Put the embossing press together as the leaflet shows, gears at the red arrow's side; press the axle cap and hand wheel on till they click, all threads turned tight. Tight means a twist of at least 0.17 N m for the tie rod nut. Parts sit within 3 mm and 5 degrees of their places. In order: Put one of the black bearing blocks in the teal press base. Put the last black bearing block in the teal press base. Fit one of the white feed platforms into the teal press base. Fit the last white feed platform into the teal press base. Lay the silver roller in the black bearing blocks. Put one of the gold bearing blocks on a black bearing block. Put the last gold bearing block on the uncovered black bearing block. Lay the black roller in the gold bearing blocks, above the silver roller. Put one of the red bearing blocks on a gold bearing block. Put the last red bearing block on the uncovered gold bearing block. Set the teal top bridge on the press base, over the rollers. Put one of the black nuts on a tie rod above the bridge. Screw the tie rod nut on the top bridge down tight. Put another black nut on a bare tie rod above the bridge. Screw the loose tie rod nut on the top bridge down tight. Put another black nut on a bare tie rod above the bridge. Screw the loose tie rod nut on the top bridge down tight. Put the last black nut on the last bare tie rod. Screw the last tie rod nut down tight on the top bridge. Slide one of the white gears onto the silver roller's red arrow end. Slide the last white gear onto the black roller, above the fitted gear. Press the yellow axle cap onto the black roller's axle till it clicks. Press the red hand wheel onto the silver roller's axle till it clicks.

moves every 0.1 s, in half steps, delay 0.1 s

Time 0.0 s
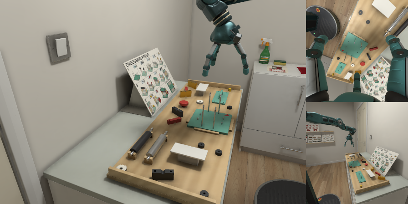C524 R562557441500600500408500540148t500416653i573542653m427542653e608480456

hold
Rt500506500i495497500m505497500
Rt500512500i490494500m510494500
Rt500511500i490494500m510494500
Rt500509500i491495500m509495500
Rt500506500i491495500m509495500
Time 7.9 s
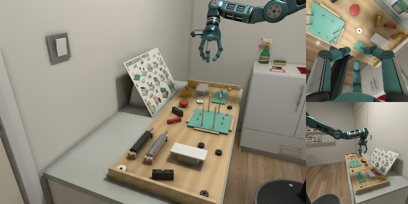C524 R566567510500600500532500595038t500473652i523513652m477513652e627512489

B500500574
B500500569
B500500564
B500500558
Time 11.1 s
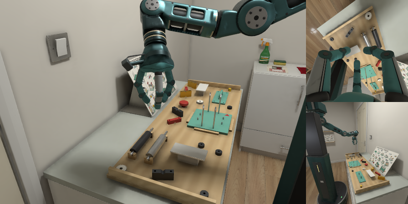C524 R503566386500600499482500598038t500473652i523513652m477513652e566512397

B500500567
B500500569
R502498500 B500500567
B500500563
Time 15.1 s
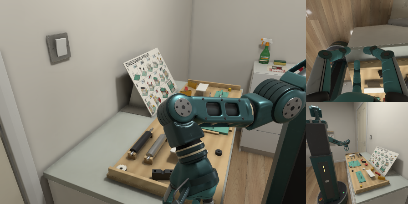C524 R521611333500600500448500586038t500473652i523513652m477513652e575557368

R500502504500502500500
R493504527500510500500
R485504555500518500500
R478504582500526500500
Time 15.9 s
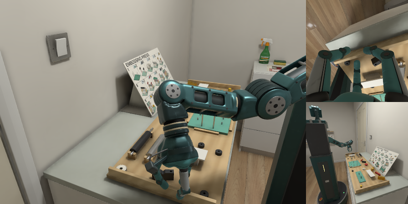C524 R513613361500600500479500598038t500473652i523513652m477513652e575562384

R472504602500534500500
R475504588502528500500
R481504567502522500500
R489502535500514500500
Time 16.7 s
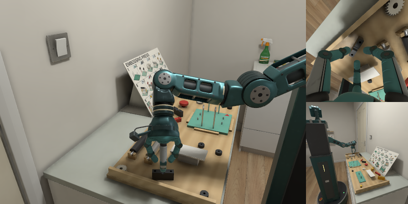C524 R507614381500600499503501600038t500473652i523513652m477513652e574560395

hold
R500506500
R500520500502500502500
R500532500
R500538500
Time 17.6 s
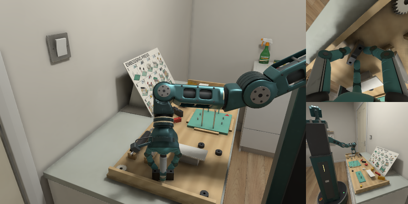C524 R507624382499600500504500600038t500473652i523513652m477513652e574560395

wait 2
Rt500508502i494496501m506496501
hold
Rt500509502i493496501m507496501
Rt500512498i494496499m506496499
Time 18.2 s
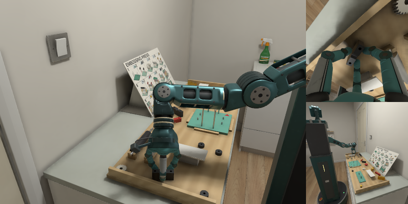C524 R507624382499600500503500600026t500479654i519511653m481511653e574560395

Rt500514497i494497499m506497499
Rt500516495i491495497m509495497
Rt500517494i489494496m511494496
R500502500t500520491i488493495m512493495
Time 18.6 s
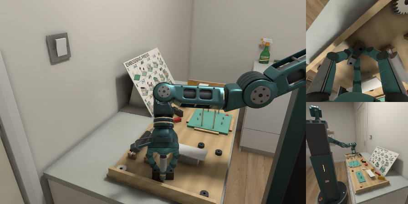C524 R507623382499600500503500600022t500482656i517510654m483510654e574560395

Rt500523489i487492494m513492494
Rt500524487i486492493m514492493
hold
hold
R502482498
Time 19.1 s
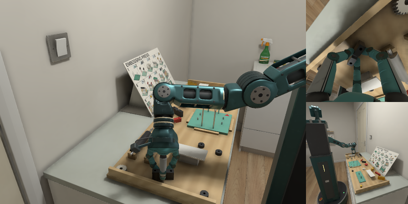C524 R507624382499600500503500600020t500483655i517510654m483510654e574560395

R502458496
R505432490500504500500
R509412487500508500500
R514400481500512500500
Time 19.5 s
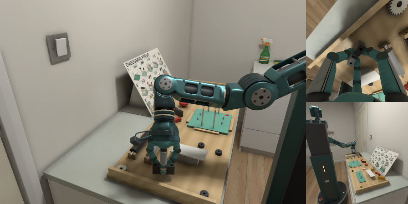C524 R508613380499600500505500600020t500483655i517510654m483510654e575563394

R514398479500514498500
R514414481500512498500
R510432485500508500500
R505462490500504500500
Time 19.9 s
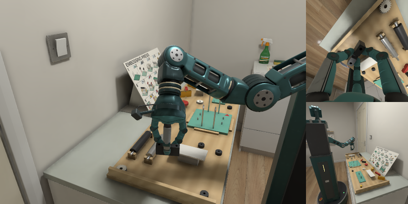C524 R511594377499600500514500599020t500483655i517510654m483510654e574562392

hold
hold
hold
hold
B495500500
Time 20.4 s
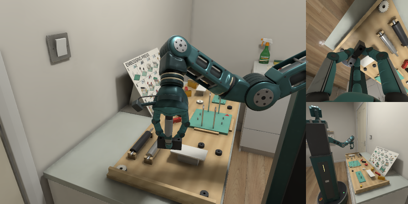C524 R511589375499600500515500599020t500483655i517510654m483510654e574561392

B486500500
B476500500
B466500500
B458500500
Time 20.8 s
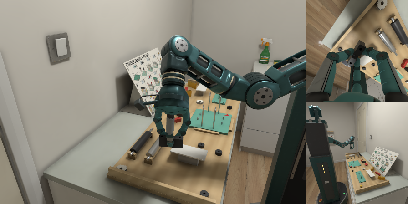C524 R513590380499600501515499599020t500483655i517510654m483510654e576561397

B451500500
B444500500
B439500500
B435500500
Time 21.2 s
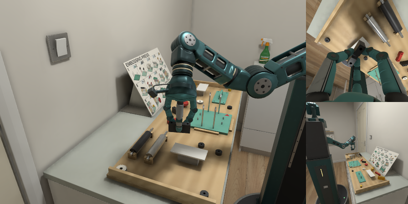C524 R522589400499600501515500599020t500483655i517510654m483510654e584561416

B433500500
B432500499
B433500499
B436500500
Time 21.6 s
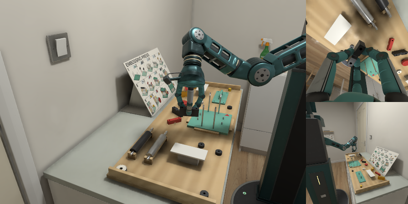C524 R535589431499600500516500599020t500483655i517510654m483510654e599561450

B440500500
B446500500
B452500500
B459500500
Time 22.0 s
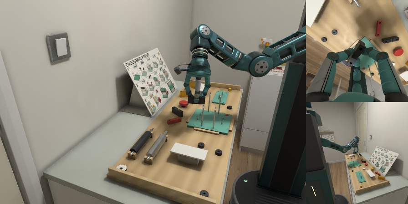C524 R544589452499600500516500599020t500483655i517510654m483510654e607561468

B468500500
B477500500
B487500500
hold
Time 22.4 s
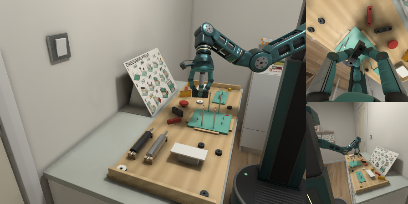C524 R550589466499600500516500599020t500483655i517510654m483510654e613561481

hold
R508502481500508500500 B500500500
R519504468500516500500
R528506457500524500500
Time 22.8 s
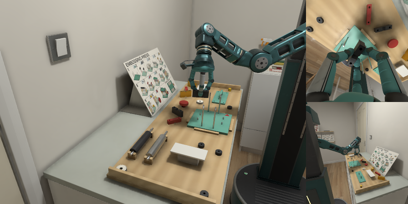C524 R552590464499600500520500598020t500483655i517510654m483510654e615563481

R531508449500528500500
R527510452500524502500
R520512464500518502500
R510508483500510500500
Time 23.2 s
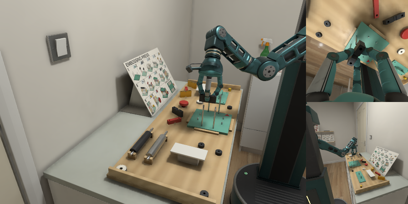C524 R558592454498600500537500593020t500483655i517510654m483510654e621571475

hold
hold
hold
R502506502
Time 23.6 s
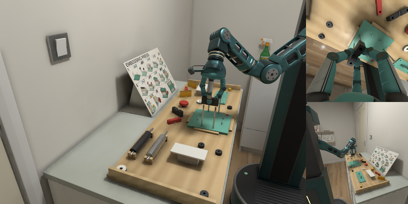C524 R558592453499600500540500592020t500483655i517510654m483510654e621571475

R502512504498500500500
R502514504
R500512502
R500510500
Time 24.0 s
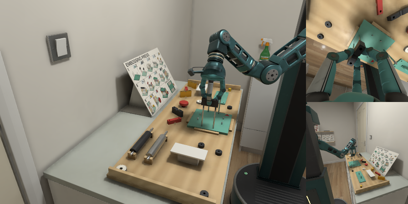C524 R559595454499600499540501592020t500483655i517510654m483510654e622572475

R500510500
hold
hold
hold
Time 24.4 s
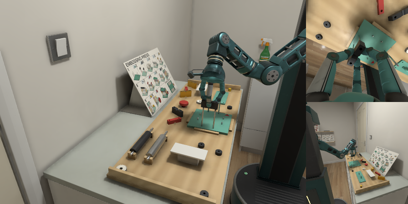C524 R559597454499600500540501592020t500483655i517510654m483510654e623573475

R500520500
R500544498
R502566500
R500576500
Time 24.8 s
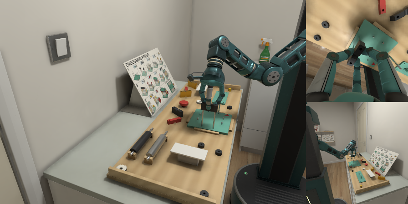C524 R559603454499600500540501592020t500483655i517510654m483510654e626576476

R500576500
R500566500
R500546500
R502526500
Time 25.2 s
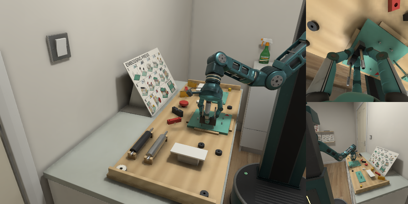C524 R559617454499600500540501592020t500483655i517510654m483510654e629579476

R502510500
R500502500
hold
hold
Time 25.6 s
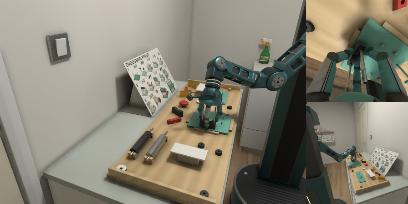C524 R559621454499600499540501592022t500481656i517510654m483510654e630580476

Rt500512495i493496497m507496497
Rt500499500i499500500m501500500
Ri501500500m499500500
Rt500499500i502501500m498501500
R500502498t500499500i502501500m498501500
Rt500498499i503502500m497502500
Rt500492498i507504499m493504499
Rt500489497i512507498m488507498
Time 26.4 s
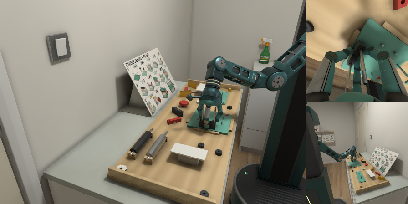C524 R559621454499600499540501592030t500478655i520512654m480512654e630580476

Rt500486498i514508498m486508498
Rt500489499
Ri504503500m496502500
Rt500498500
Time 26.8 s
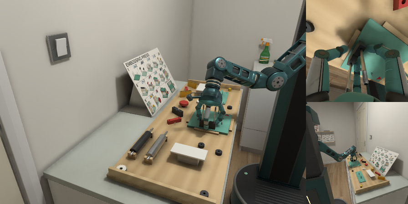C524 R559621453499600499540501592059t500463653i533519652m467519652e630580476

hold
hold
R500492500
R500476500
R500454500
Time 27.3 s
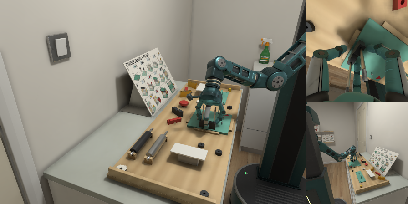C524 R559619453499600499540501592058t500463653i532519652m468519652e630580476

R500434500
R498418502500502500500
R495410506
R488424519500508498500
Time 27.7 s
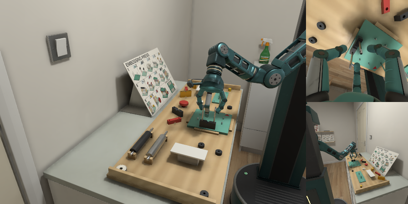C524 R558604454498600499541501591058t500463653i532519652m468519652e626577476

R472452539500516498500
R460486560500522498500
R454514576500526500500
R454530582500526500500
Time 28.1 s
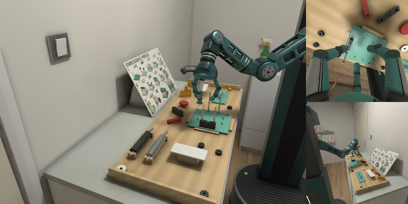C524 R550597466499600499554501584058t500463653i532519652m468519652e619569481

R458538582502526500500
R462538577502524500500
R472532564500520500500
R482520542500514502500
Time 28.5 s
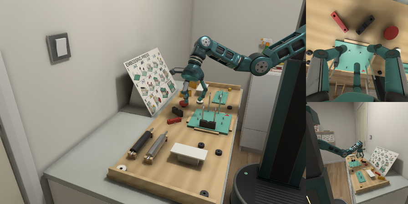C524 R542605483501600500568500573058t500463653i532519652m468519652e617566489

R492508517
hold
hold
hold
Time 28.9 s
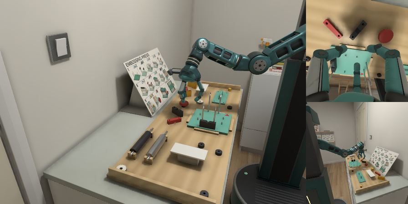C524 R541606485499600500570500571058t500463653i532519652m468519652e617566490

hold
B501500500
B510500500
B524500500
B535500500
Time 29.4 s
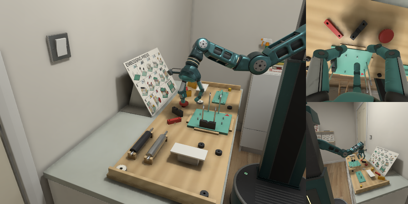C524 R540605483499600499570501571058t500463653i532519652m468519652e615566485

B536500500
B527500500
hold
hold
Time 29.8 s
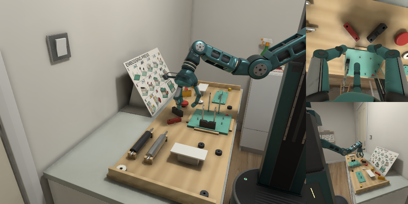C524 R534607468500600501570500571058t500463653i532519652m468519652e611566475

hold
hold
hold
hold
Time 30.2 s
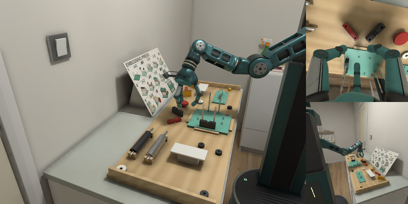C524 R535606471499600500570501571058t500463653i532519652m468519652e611566475

hold
hold
R502498504
hold
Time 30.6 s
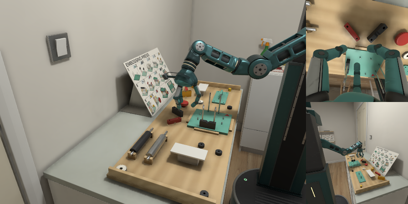C524 R535606471499600500570501571058t500463653i532519652m468519652e611566475

R498504502500502500500
R494510520500506500500
R488518543500512500500
R482526561500518500500
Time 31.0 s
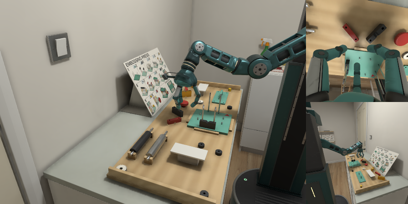C524 R534607473500600500573500569058t500463653i532519652m468519652e610565477

R479530566500520500500
R482526557500518500500
R488520541502512500500
R494508522502506500500
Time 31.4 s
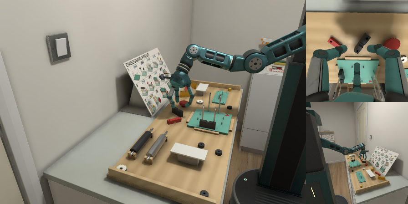C524 R530613486500600500581500558058t500463653i532519652m468519652e608560483

hold
hold
hold
hold
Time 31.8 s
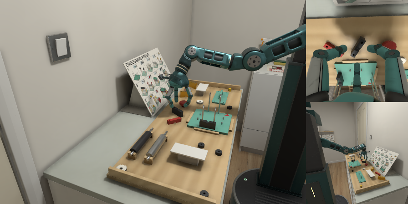C524 R529614488500600500582500557058t500463653i532519652m468519652e608560483

R500514502
R500528502
R500534504
R500536502500502502500
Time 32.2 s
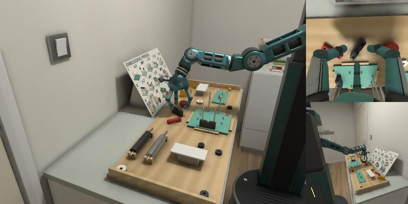C524 R529619489500600500582499557058t500463653i532519652m468519652e608559483

R500530502
R502522500
R500510500
hold
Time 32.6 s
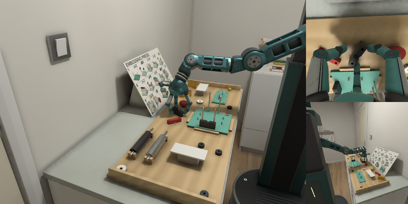C524 R529624489500600500583500556058t500463653i532519652m468519652e608560484

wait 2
Rt500509502i492496501m508496501
Rt500508503
Rt500508503i492495501m508495501
Rt500512500i492496499m507496499
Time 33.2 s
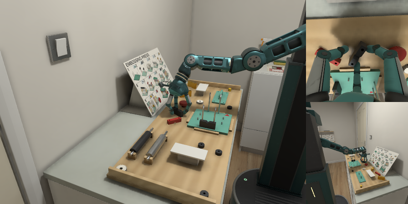C524 R529624489500600500583500556044t500470655i527515653m474515653e608560484

Rt500514498m505497499
Rt500516497
Rt500515497
Rt500516496m502499500
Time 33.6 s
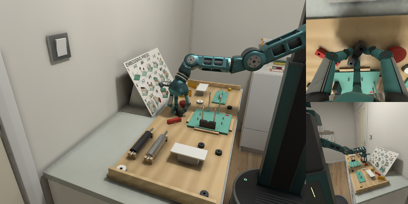C524 R529624489500600500583500556028t500482655i521512652m479512653e608560484

Rt500518493i497498500m503498500
Rt500522489i496498500m505497499
Rt500525485i494497499m506496498
Ri493496498m508496497
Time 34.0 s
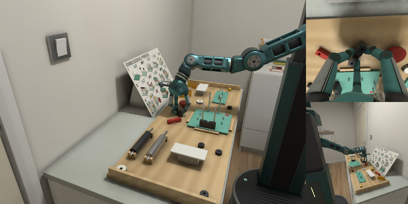C524 R529624489499600500583500556027t500486655i522513654m478513654e608560484

R500498500i491495496m509495496
R500488500
R500476500
R500470500
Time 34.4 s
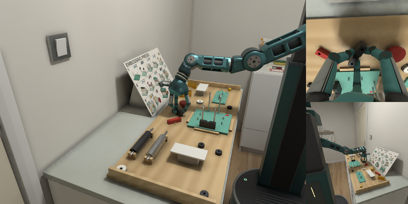C524 R529622489500600500583500556026t500486655i522512653m478513653e608560483

R502472500
R500482500
hold
hold
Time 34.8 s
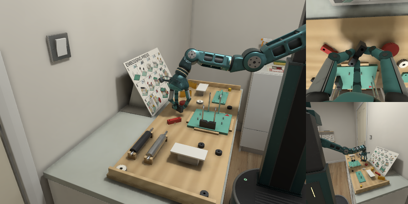C524 R529617489499600500583500556026t500486655i522512653m478513653e609560484

hold
R500498500
R500492500e498490500
R500478500e498478500
R500466500e500466500
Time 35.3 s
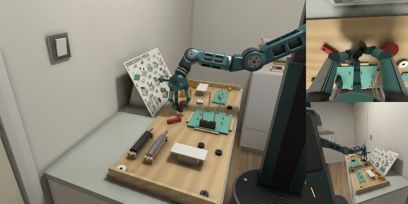C524 R529616489500600500583500556026t500486655i522512653m478513653e608558484

R502456500e500458500
R502446498e500454500
R502446498e498454500
R502452500e498454502
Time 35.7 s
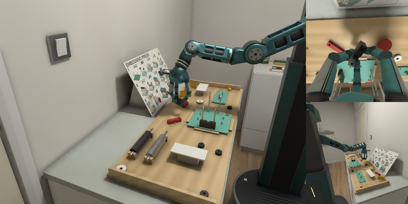C524 R529605489500600500583500556026t500486655i522512653m478513653e608548483

R500456500e498454502
R500456500e498454502
R500456500e498454500
R500454500e498454502
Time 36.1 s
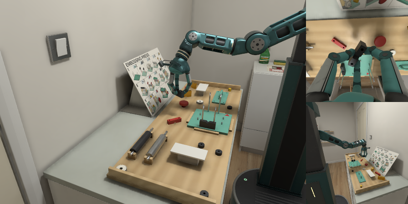C524 R529595489500600500583500556026t500486655i522512653m478513653e608538483

R500452500e498454502
R502456500e500456500
R502464500e500456500
R500476500e498462500
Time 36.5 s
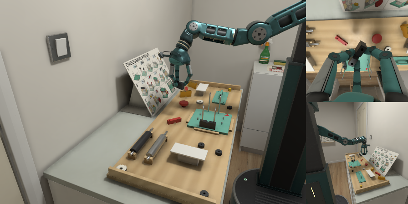C524 R529587489500600500583500556026t500486655i522512653m478513653e608531484

R500488500
hold
hold
hold
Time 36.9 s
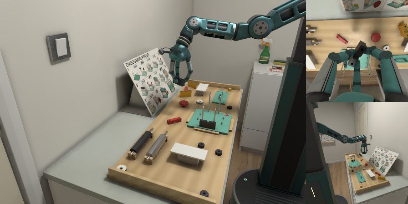C524 R529584489500600500583500556026t500486655i522512653m478513653e608526484

hold
R526502499500490500500
R555508497500480500500
R579514496498472500500
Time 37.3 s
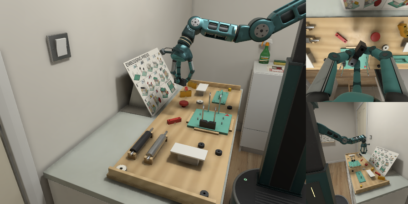C524 R533584489500600500580500560026t500486655i522512653m478513653e610529483

R591516497500468500500
R599518496500466500500
R599518496498464498500
R599518496500464498500
